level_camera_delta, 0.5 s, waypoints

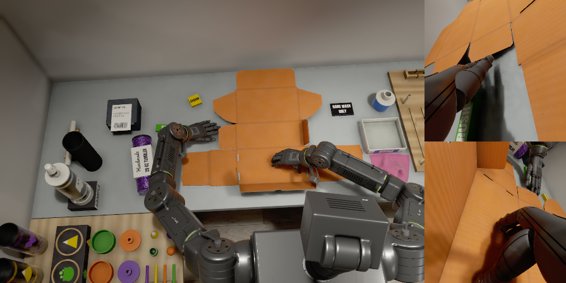R 215 1320 496, -1 100 2, -95 -2 32, 81, tips 13 -10 103, 18 89 104, 3 90 105, -11 91 102, -23 87 86. L -111 1348 629, -1 99 13, -90 5 -44, 26, tips 46 -87 62, 23 -122 80, 4 -129 85, -15 -122 82, -34 -103 72. Base. Camera 2113, -4 91 42, 100 5 0

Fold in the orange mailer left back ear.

R502516499496500493500t500500500i500500500m498504502r500500500l500501499 L503488498500500500499t500501500i499501500m500501500r499500500l500499500 B500500500
